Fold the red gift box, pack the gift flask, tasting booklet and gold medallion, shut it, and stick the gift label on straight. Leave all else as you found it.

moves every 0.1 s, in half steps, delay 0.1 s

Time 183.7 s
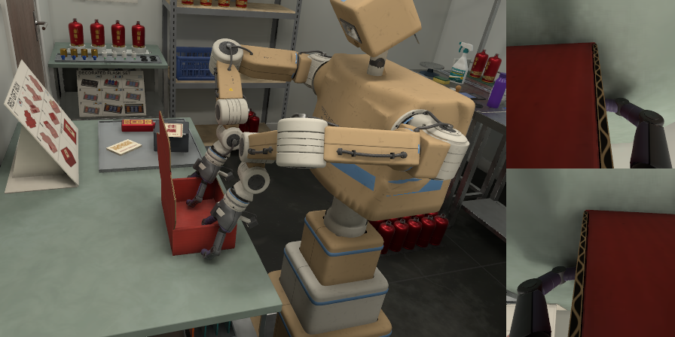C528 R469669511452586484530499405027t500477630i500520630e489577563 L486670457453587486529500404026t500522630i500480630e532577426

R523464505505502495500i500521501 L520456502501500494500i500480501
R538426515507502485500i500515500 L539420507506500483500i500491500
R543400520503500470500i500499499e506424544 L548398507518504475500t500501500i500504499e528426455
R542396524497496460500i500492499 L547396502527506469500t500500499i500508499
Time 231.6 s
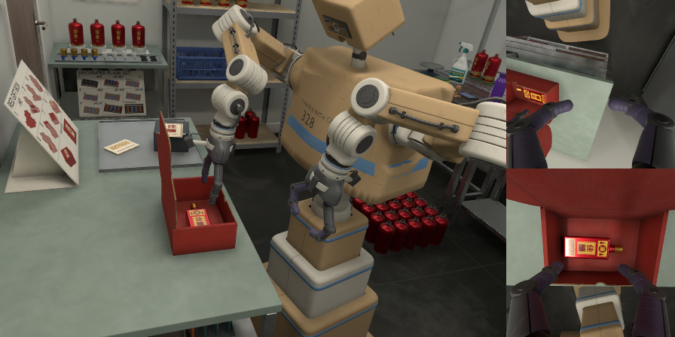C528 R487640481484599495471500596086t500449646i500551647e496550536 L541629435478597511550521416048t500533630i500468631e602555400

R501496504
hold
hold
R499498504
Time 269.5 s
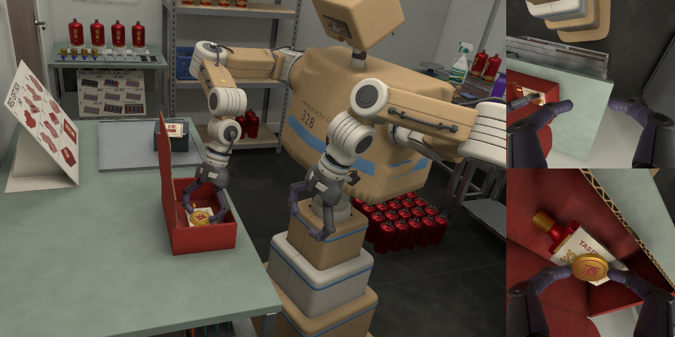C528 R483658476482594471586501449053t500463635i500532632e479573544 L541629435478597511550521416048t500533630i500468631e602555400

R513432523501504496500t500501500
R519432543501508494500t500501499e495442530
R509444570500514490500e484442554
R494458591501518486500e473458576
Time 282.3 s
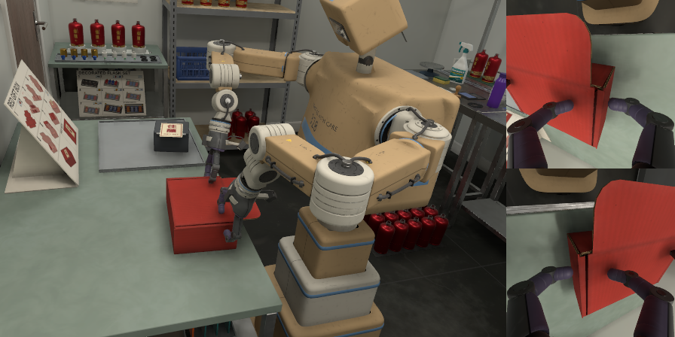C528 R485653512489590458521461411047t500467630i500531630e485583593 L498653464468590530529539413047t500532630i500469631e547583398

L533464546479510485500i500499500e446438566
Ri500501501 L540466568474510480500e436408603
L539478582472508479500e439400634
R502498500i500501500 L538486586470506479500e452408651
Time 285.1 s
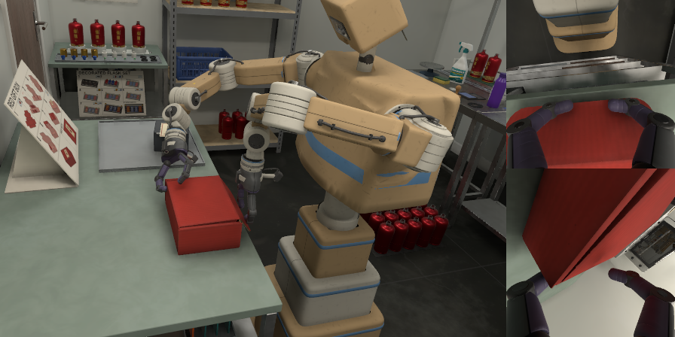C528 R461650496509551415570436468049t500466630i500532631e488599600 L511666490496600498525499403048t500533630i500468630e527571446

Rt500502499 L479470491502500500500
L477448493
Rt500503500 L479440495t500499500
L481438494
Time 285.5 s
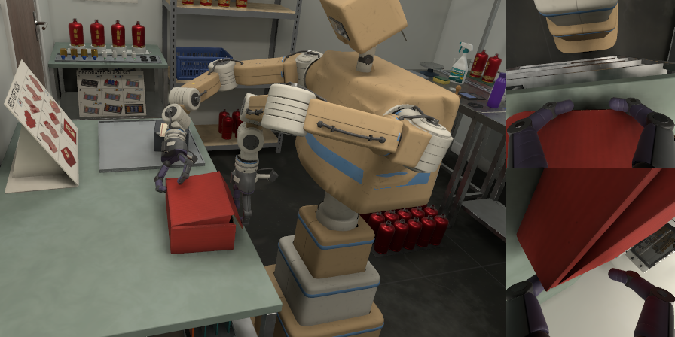C528 R461650496509551415570436468050t500466630i500532631e488599600 L508661488497600499525500403049t500534631i500469631e528566444

L479442493t500498499
Rt500504500 L471460492499500506500i500498500
L467476491498500510500e506478510
L477488493498500508500e503490507
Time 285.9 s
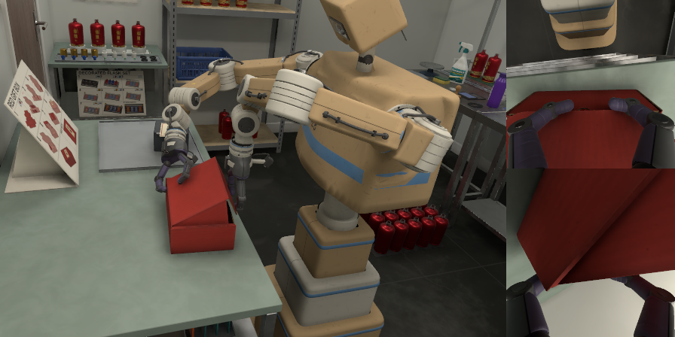C528 R461650496509551415570436468050t500466630i500532631e488599600 L502651487494600498524500403047t500533631i500469631e529560444

Le501496504
hold
Rt500503500 Li500498500
Lt500500501
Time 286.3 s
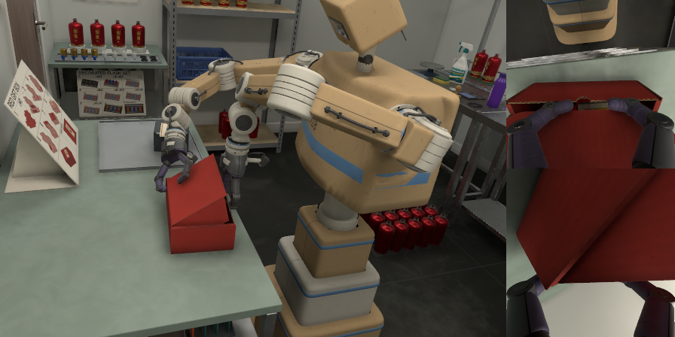C528 R461650496509551415569435468049t500467631i500532630e488599600 L500651487492600498524500403047t500532630i500468631e530560445

R506506499500500500500
R504512499t500503500
R502518498t500502501i500498501
R502522498502502498500
R500524498t500499501i500495501 Lt500500501
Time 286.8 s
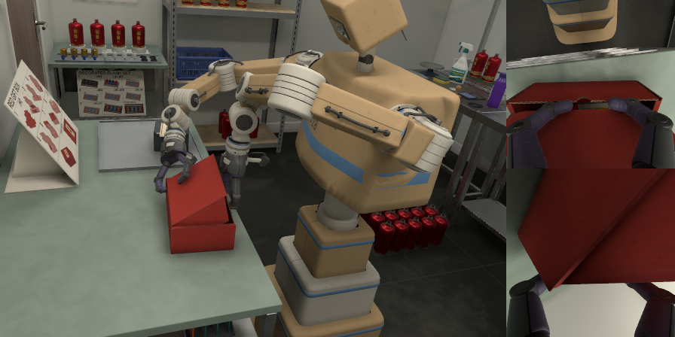C528 R460651496509550414569435469050t500470631i500536630e488600599 L500651487492600498524500403049t500533631i500467631e530560445

R500520500502504500500i500493500 L502488498
R502518500t500498499i500492500 L509454498500502500500
R502512500i500491500 L509426498500504500500i500501500e519450496
Rt500499498i500490499 L481448492e513466507
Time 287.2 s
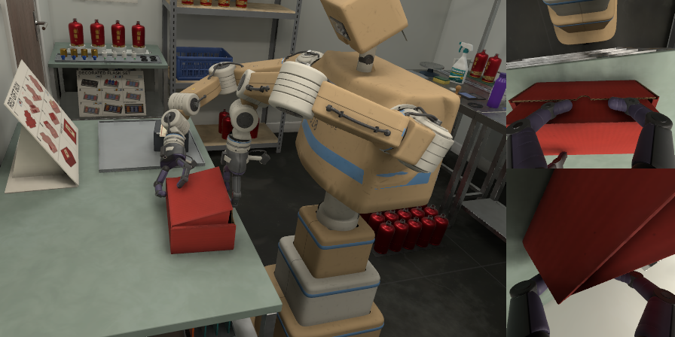C528 R460654496508550414568434468052t500468631i500537631e489602599 L501643487491600498523500403049t500533632i500467631e532554444

Ri500489499 L456494488t500500498e498502516
Ri500489498 L465532490e489526514
Ri500488498 L491548496t500500498
L506548499
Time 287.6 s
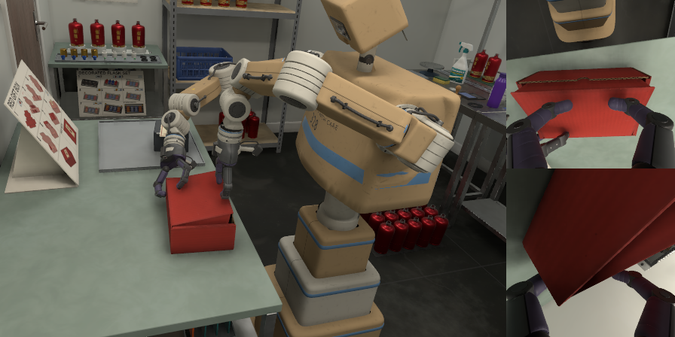C528 R460654496508550414568434468051t500468630i500535631e488602599 L494646485492600498523500403048t500533631i500467631e531557446

R502498502i500489498 L508536500
R494470507i500490498 L506518499
R489440514i500493498
R495416530i500502500 L504500499
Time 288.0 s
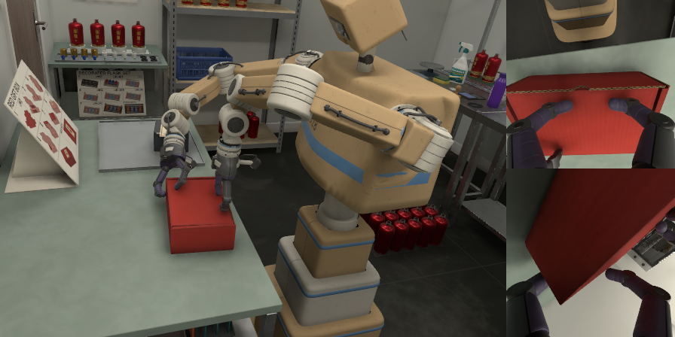C528 R459651497507551414568435467041t500467630i500525630e488599601 L495652485492600498523500403048t500533630i500468630e529560446

R505416542i500507501 Li500500501
R505444532i500508501
R504476511
R502494498
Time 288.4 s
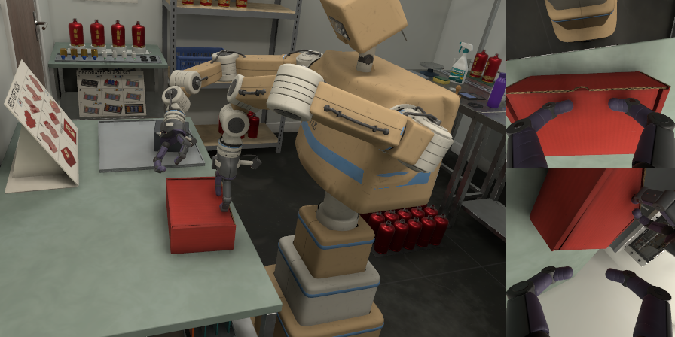C528 R459638503507551414569435467046t500467630i500530630e489593607 L495652485492600498523500403048t500533630i500468630e529560446

hold
hold
hold
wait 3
R526488532517510498500 L509466486502500502500
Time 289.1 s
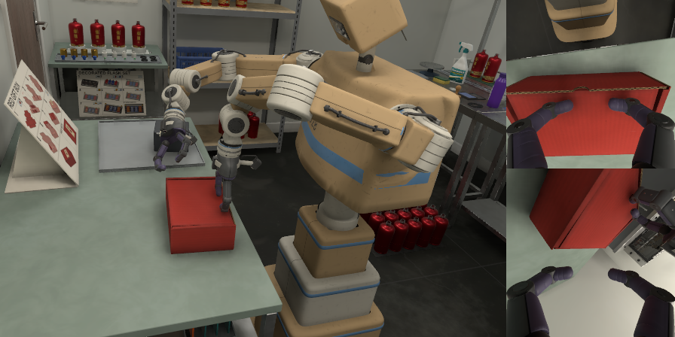C528 R459638503507551414568435467048t500467630i500532630e489593607 L495652485492600498523500403048t500533630i500468630e529560446

R547480566536520494500e514448548 L519436469503500503500
R555474582544524494500e516436547 L533434446505498503500
R556478578543522493500e511442531 L543458426507496504500
R554480578543522491500 L545470416509498504500
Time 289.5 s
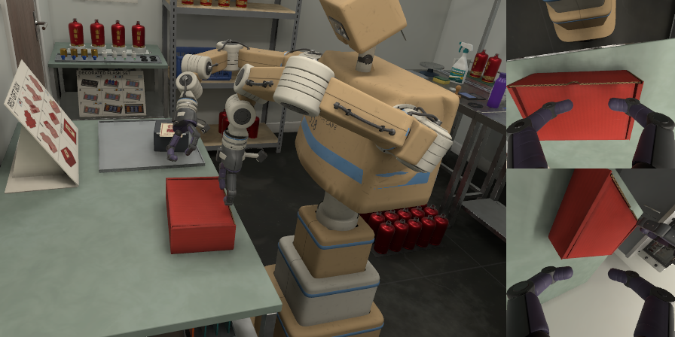C528 R467635517499569428560443444048t500468630i500532630e493582617 L499642477489599501523503403048t500533630i500468631e535553430

R552480579545522492500 L548472414509498504500
R552478581545524492500 L548470414509498504500e564486395
R552480581545524492500e505434487 L547470416509496504500
R554480582547524490500e508416481 L548470414509496504500
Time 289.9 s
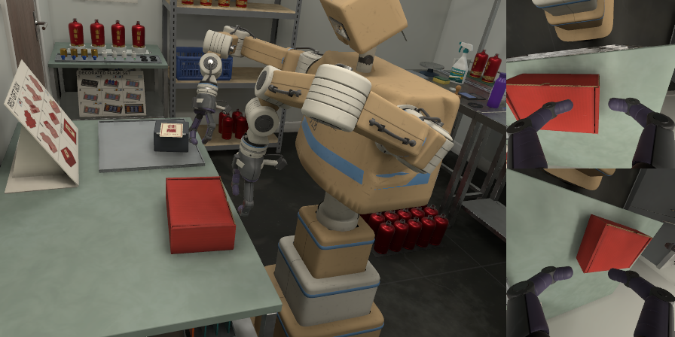C528 R478631534493588452545460420048t500468630i500532630e495570619 L508636459485599508525511404048t500533630i500468631e548550408

R549480576545522492500e512416476 L548472414509498504500
R530486550530514494500e510442482 L548472414509498504500
L544474422507498504500
R503498503 L529482453504498501500
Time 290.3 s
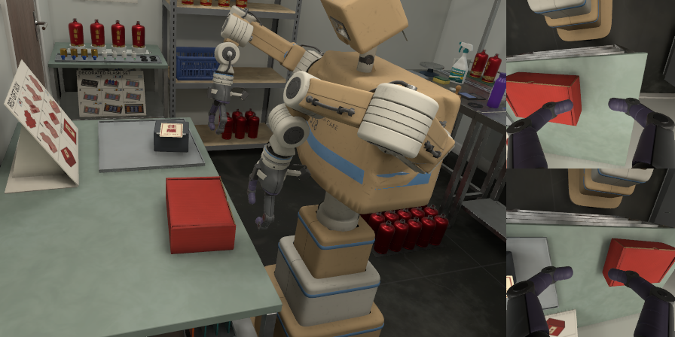C528 R486629547493597475532479408048t500468630i500532630e497558617 L518630441481597515526520405048t500533630i500468631e569553390

L512492484
hold
hold
L502498502
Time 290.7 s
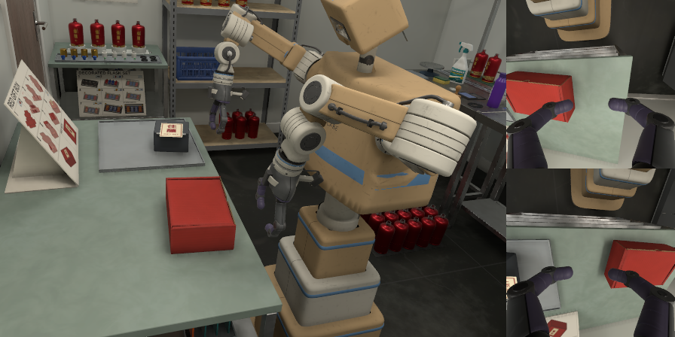C528 R486629547493597476532479408048t500468630i500532630e497558616 L520629437481597516527521406048t500533630i500468631e571553388

hold
L500498500
hold
L500496500
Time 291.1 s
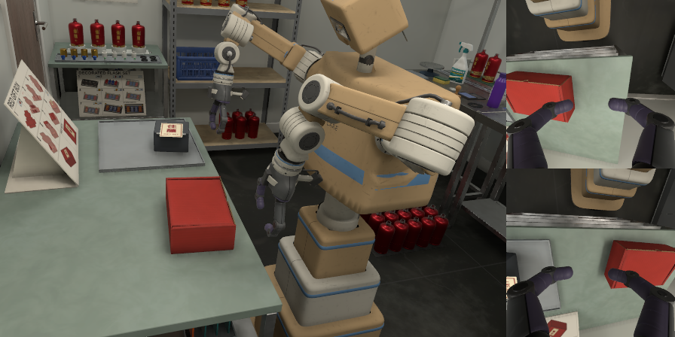C528 R486629547493597476532479408048t500468630i500532630e497558616 L520629437481597516527520406048t500533630i500468631e571553388

hold
hold
hold
B503496499
B509486499
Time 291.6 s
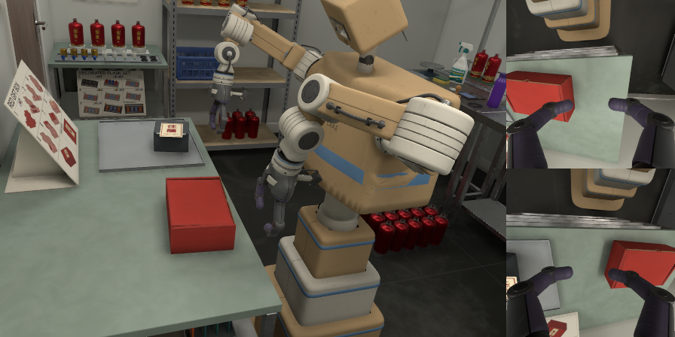C528 R486629547493597476532479408048t500468630i500532630e497558617 L520629437481597516527520406048t500533630i500468631e570553389

B517475500
L496498507 B520470500
R496500507 B517474499
B510485499
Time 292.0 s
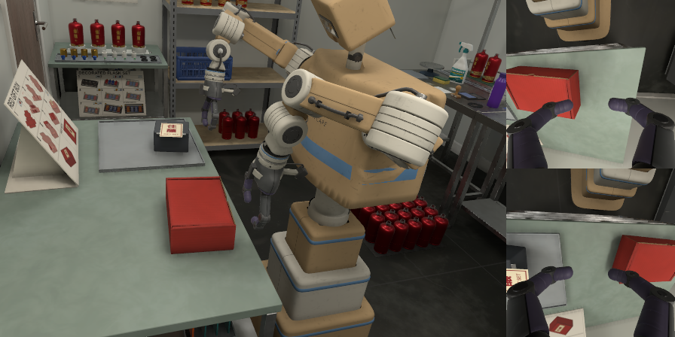C528 R475629555494597476532479407048t500468630i500532630e487558625 L509629446481597515527520406048t500533630i500468631e559553397

hold
hold
hold
hold
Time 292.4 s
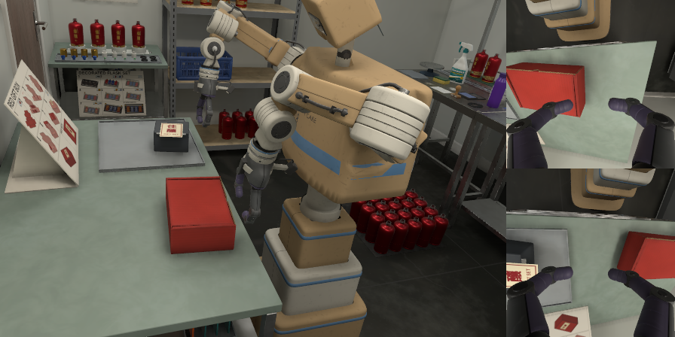C528 R475628556493597476532480408048t500468630i500532630e486558626 L509629446481597516526521406048t500533630i500468631e559553398

hold
hold
hold
hold
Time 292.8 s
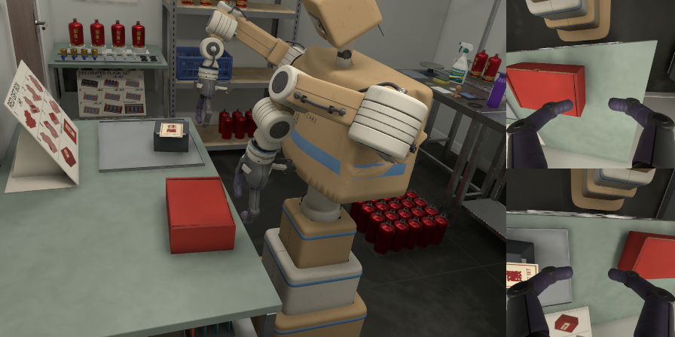C528 R474629557493597476532479407048t500468630i500532630e486558626 L508629447481597516526520406048t500533630i500468631e559553398

hold
hold
R476508523515506505500t500499502i500501502e500478482 L489508514498522510500
R451520546528512510500e502456464 L475518529495546521500
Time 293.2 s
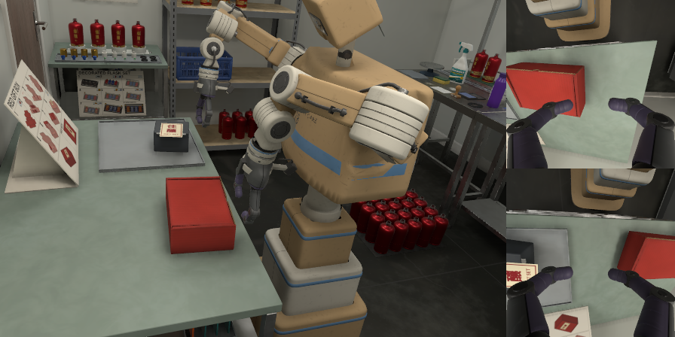C528 R472630559492598480531483406048t500467630i500532631e486556625 L507630448480597516521520404048t500533630i500468631e558554398

R436522556536514512500e501448449 L468524534496556528500
R436522557538514513500e497452438 L468524534496558528500
R436522557538514515500e492468433 L470524534496558528500
R436524557537514517500e489478428 L470524534496558528500
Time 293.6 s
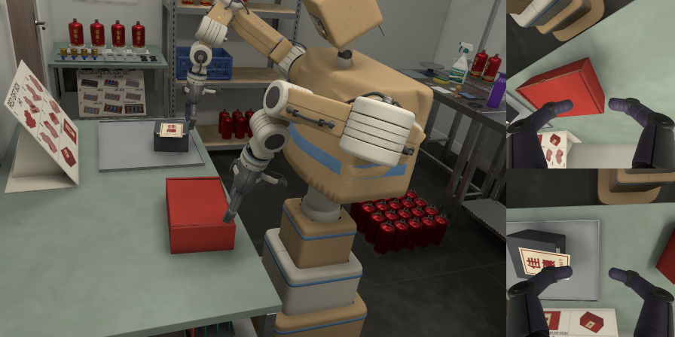C528 R458635571484598507521511403050t500466632i500533632e486547613 L499635455470592524476517404048t500533630i500468631e554558398

R438524556536514514500e486494427 L468524532496554526500
R441520552534514514500 L468522532496554528500
R462514534523508509500 L468524534496556528500
L470520532496552526500
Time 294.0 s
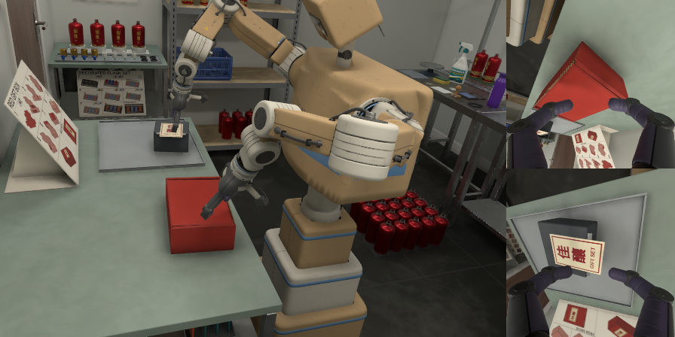C528 R447640582478593530511533406050t500466632i500533632e483548602 L492641462465587534438506422048t500533630i500468631e550565398

R501498504 L483512521498534518500
R503496503502500502500 L496502509498512508500
L502498502500502502500
hold
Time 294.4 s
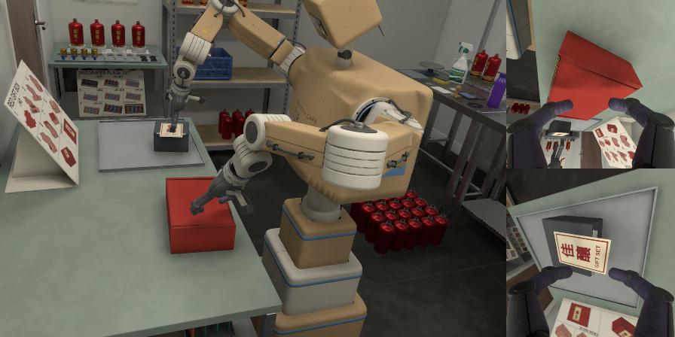C528 R447640582477592531511534407050t500466632i500533632e482548601 L490642465464585539426500432048t500533630i500468631e549568398

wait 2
R502498500 L502498500
hold
R500500500
hold
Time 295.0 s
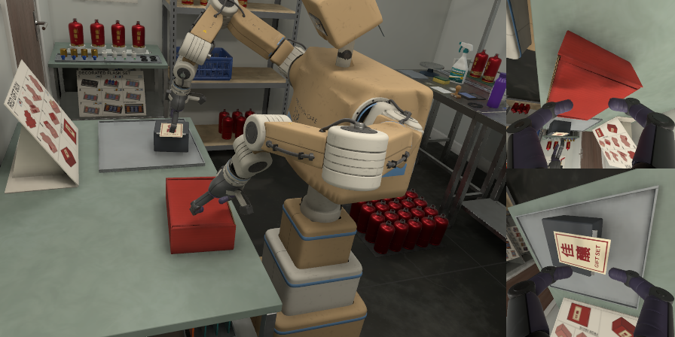C528 R446640582477592531511534407050t500466632i500533632e482548601 L490643465464585539427500432048t500533630i500468631e549568398

hold
hold
R502528502
R500558502500498500500
R500560500
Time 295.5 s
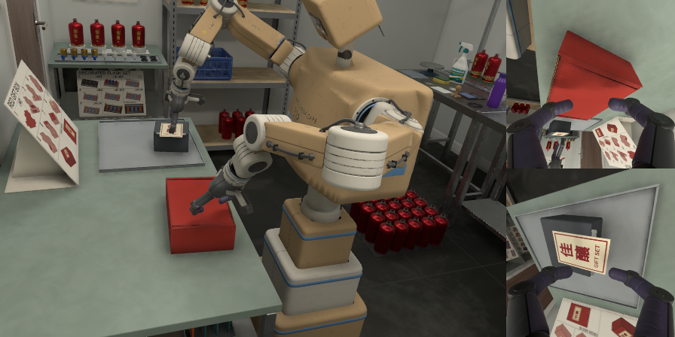C528 R446645582477592531511534407050t500466632i500533632e480552600 L490643465464585539427500432048t500533630i500468631e549568398

R502540500
R504518501
hold
hold
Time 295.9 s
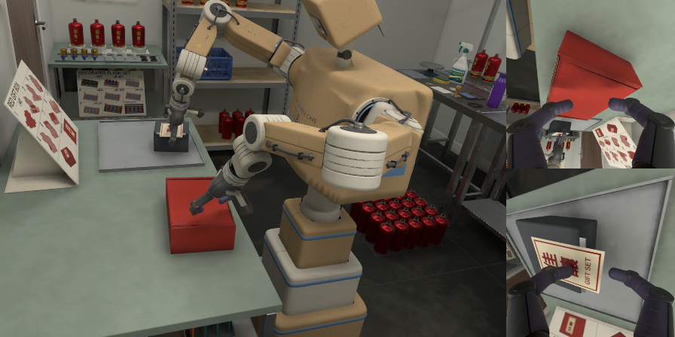C528 R446652582477592531512535407050t500466632i500533632e478555599 L489643465464585539427500432048t500533630i500468631e549568398

hold
R500498510t500505498i500495498
R500498518
R499498522t500504499
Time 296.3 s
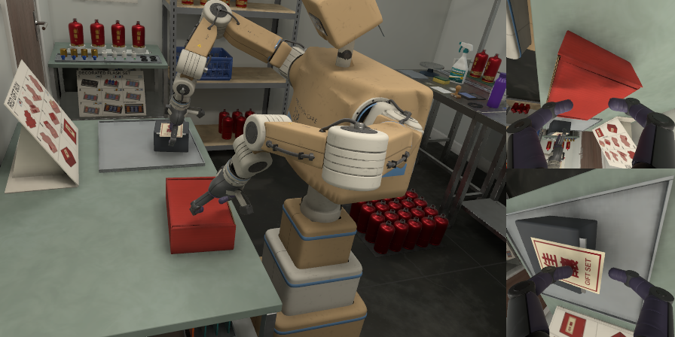C528 R446652583477592531512534407045t500469631i500531631e479556601 L489643465464585539427500432048t500533630i500468631e549568398

R500498520t500506500i500495500
R501494513t500507500i500495500
R503490505t500505500i500495500
R502488500i500495500
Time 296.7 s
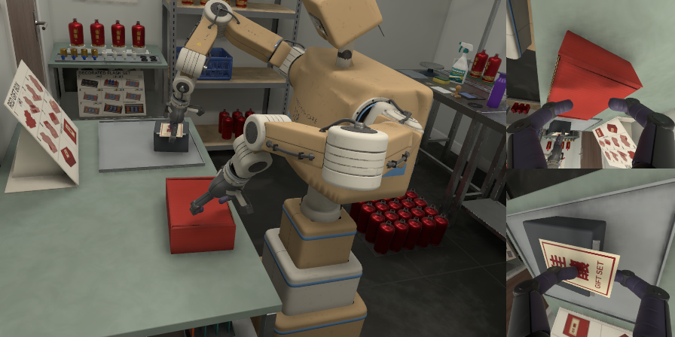C528 R445652587477592531512534407032t500476630i500525631e479555603 L490643465464585539427500432048t500533630i500468631e549568398

R502488498t500501500i500495500
R502488498t500501500i500495500
R502488500t500502500i500495500
R502488500t500503500i500495500
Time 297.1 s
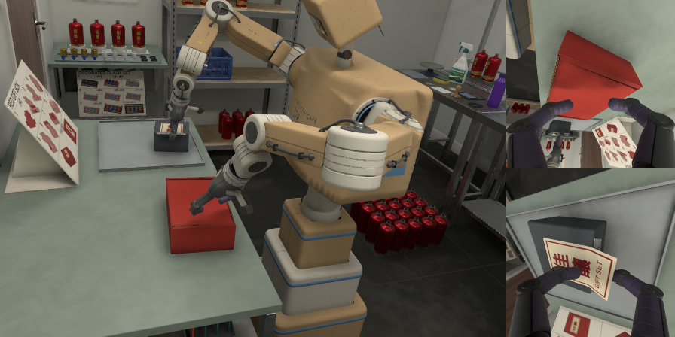C528 R446650586477592531512534407024t500478630i500519630e480554603 L489643465464585539427500432048t500533630i500468631e549568398

R502488500t500504500i500495500
Rt500504500i500495500
R502494498t500503500i500495500
Rt500503500i500495500e502494492
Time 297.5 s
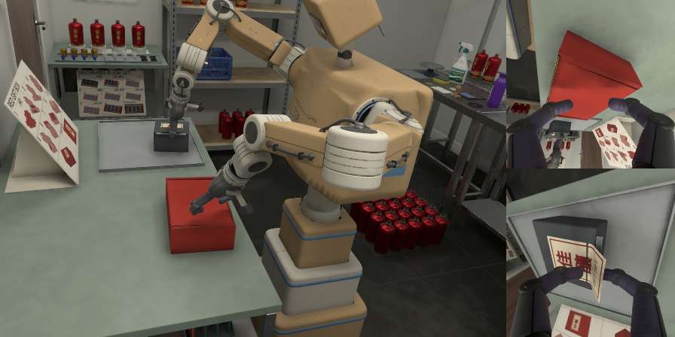C528 R445648586477592531512534407014t500483630i500514631e480553603 L490643465464585539427500432048t500533630i500468631e549568398

R502494498t500504500i500495500
Rt500504500i500495500
Rt500504500i500495500
R502496500t500504500i500495500
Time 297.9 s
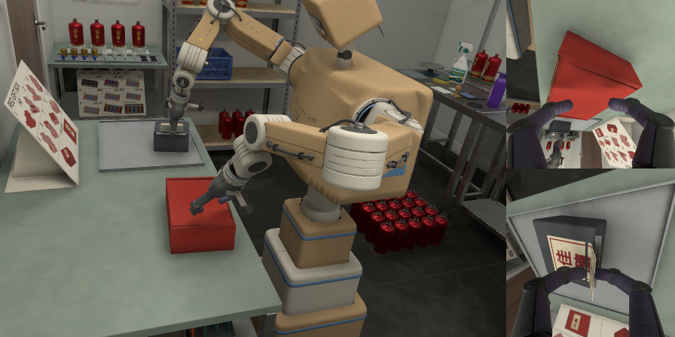C528 R446648586477592531512534407004t500487630i500508631e480552603 L490643465464585539427500432048t500533630i500468631e549568398

Rt500504500
Rt500504500
Rt500502498i500495497
R502494502t500507494i500486490
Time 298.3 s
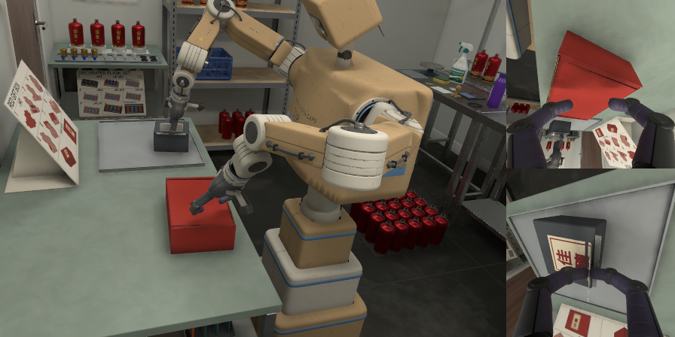C528 R445648586477592531512534407000t500491631i500505631e480552603 L490643465464585539427500432048t500533630i500468631e549568398

R502478511t500512490i500479483
R500460520t500513490i500479483
R499452531t500514491i500478483
R499454533
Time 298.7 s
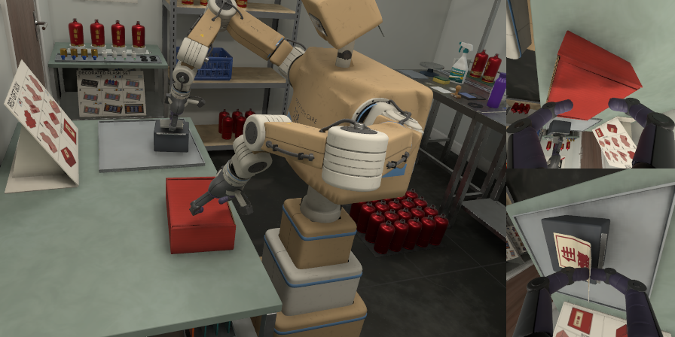C528 R445642588477592531512534407000t500492629i500504630e483549607 L490643465464585539427500432048t500533630i500468631e549568398

R498454534
R497452534500500500500
R497444532
R499436522500498500500e526468514
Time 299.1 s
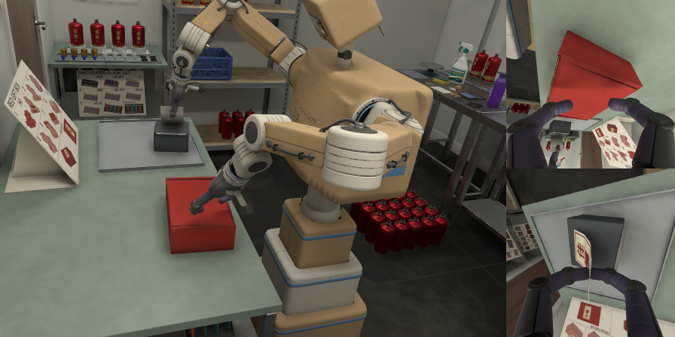C528 R444633595477592531512534407000t500492629i500504630e488544614 L489643465464585539427500432048t500533630i500468631e549568398

R508438492502488500500e529456490
R516446456502478500500e525454471
R525470426502466502500e513468460
R530492402502458502500e502480453
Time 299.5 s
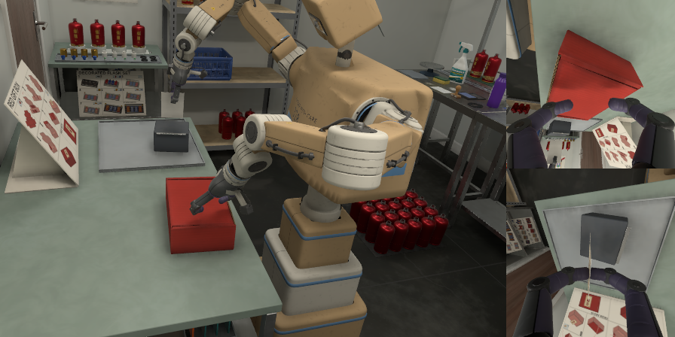C528 R446621591473592528522534409000t500492629i500504630e493535610 L490643465464585539427500432048t500533630i500468631e549568398

R534502395502454502500e496488444
R534504395502454500500e496492444
R534504395500452500500e499494442
R533504397500452502500
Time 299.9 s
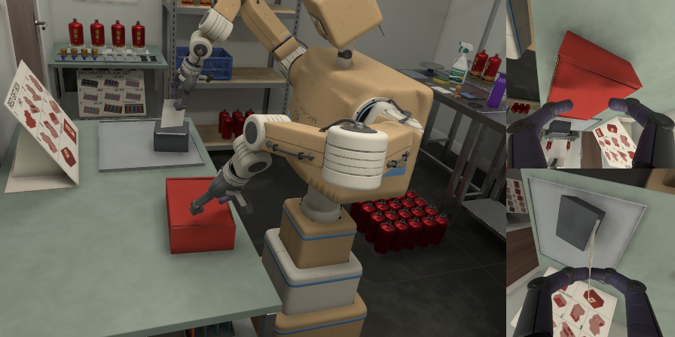C528 R452622568463591519551537422000t500492629i500504630e493533598 L489643465464585539427500432048t500533630i500468631e549568398

R531502396500454502500
R531502396500454502500
R532504394500452502500
R531504396500452502500
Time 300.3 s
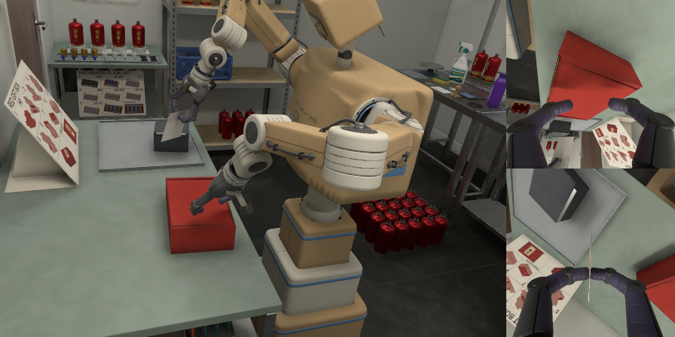C528 R458623545457590506574538445000t500492629i500504630e494533585 L490643465464585539427500432048t500533630i500468631e549568398

R531504398500454502500
R531502398502454502500
R531502396500452502500
R531502398500454502500
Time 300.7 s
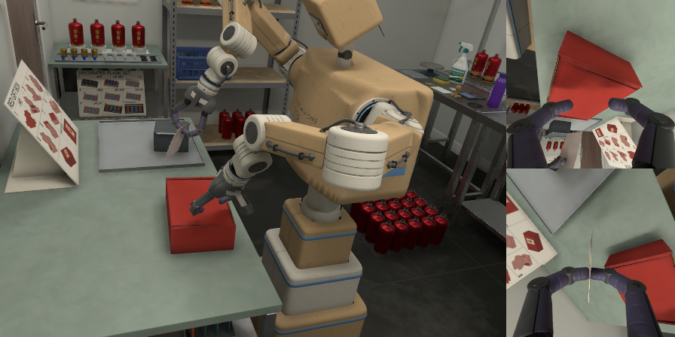C528 R464624522456590492588540474000t500492629i500504630e495535573 L490643465464585539427500432048t500533630i500468631e549568398

R531502398500454502500e512512445
R531502396500452502500e515514444
R529502398500452502500e514520448
R527502406500456502500e513522452
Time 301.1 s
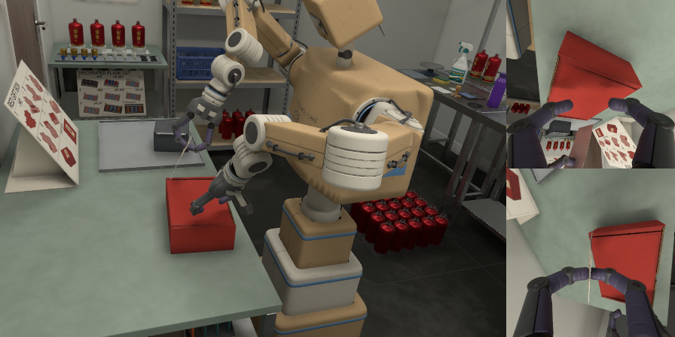C528 R470625499461589479591541505000t500492629i500504630e498537561 L490643465464585539427500432048t500533630i500468631e549568398

R517500440498472502500
R507498479498488502500
hold
hold
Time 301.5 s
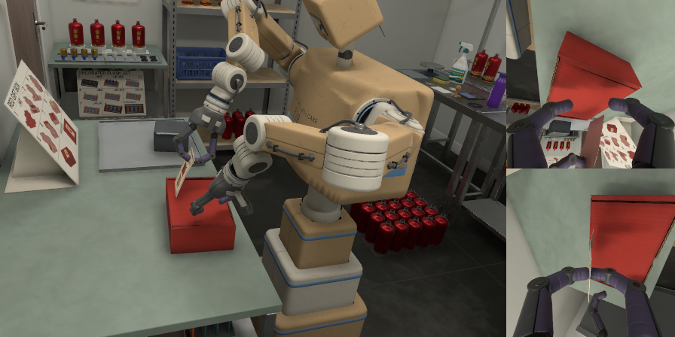C528 R473625488464589472588542521000t500492629i500504630e499539557 L490643465464585539427500432048t500533630i500468631e549568398

hold
hold
R501496504
R501496506
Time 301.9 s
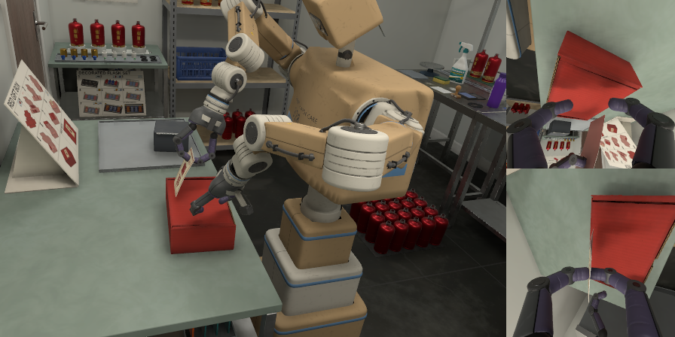C528 R473625488464589472588542520000t500492629i500504630e499539557 L490643465464585539427500432048t500533630i500468631e549568398

hold
hold
hold
R502508502 L502526502
